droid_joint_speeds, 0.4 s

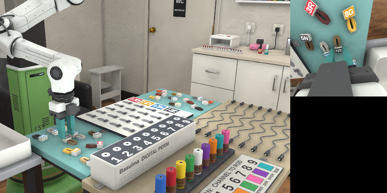R joints 94 68 -115 108 60 -75 20, 668 -306 33, 0 0 -100, 6 -100 0, 29. Torso joints 529. Base. Camera 1502 -888 494, -60 73 -31, 77 64 2

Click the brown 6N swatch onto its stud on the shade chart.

[-0.02, -0.06, -0.03, -0.09, -0.05, 0.04, -0.01, 0.69, 0.000, 0.000, 0.000, 0.000]
